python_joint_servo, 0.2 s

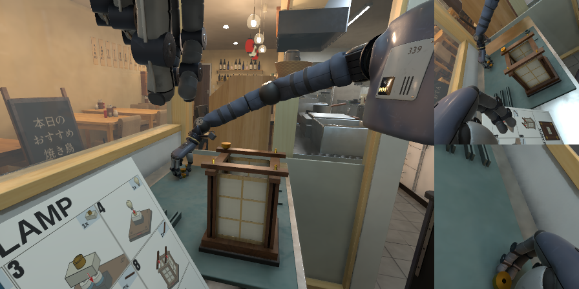R joints 68 40 -97 42 132 -38 -63, 661 -354 27, 0 0 -100, 76 64 0, 18, tips 15 28 125, 24 61 125, 6 61 125, -10 40 65, -21 39 58. L joints 87 60 -63 72 118 -102 -69, 520 370 384, 0 0 -100, 0 100 0, 20, tips 15 -29 124, 24 -65 125, 6 -64 125, -10 -40 66, -21 -39 60. Torso joints 766. Base. Camera 482 520 380, 4 -97 -24, -100 -5 2
right.servo_j([1.180, 0.698, -1.700, 0.731, 2.302, -0.667, -1.098])
right.gripper.move(0.018)
right.move_thumb(0.015, 0.028, 0.125)
right.move_index(0.024, 0.061, 0.125)
right.move_middle(0.006, 0.061, 0.125)
right.move_ring(-0.010, 0.040, 0.065)
right.move_little(-0.021, 0.039, 0.058)
left.servo_j([1.513, 1.055, -1.103, 1.264, 2.062, -1.781, -1.204])
left.gripper.move(0.020)
left.move_thumb(0.015, -0.029, 0.124)
left.move_index(0.024, -0.065, 0.125)
left.move_middle(0.006, -0.064, 0.125)
left.move_ring(-0.010, -0.040, 0.066)
left.move_little(-0.021, -0.039, 0.060)
torso.move(0.766)
base.move(0.000, 0.000, 0.000)

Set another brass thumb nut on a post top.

right.servo_j([1.180, 0.696, -1.699, 0.727, 2.303, -0.668, -1.100])
right.gripper.move(0.003)
right.move_thumb(0.017, 0.049, 0.118)
right.move_index(0.022, 0.053, 0.122)
right.move_middle(0.006, 0.054, 0.122)
right.move_ring(-0.010, 0.040, 0.062)
right.move_little(-0.020, 0.039, 0.056)
left.servo_j([1.513, 1.055, -1.103, 1.262, 2.062, -1.782, -1.205])
left.move_thumb(0.015, -0.029, 0.125)
left.move_index(0.023, -0.064, 0.126)
left.move_ring(-0.010, -0.040, 0.065)
left.move_little(-0.021, -0.039, 0.059)
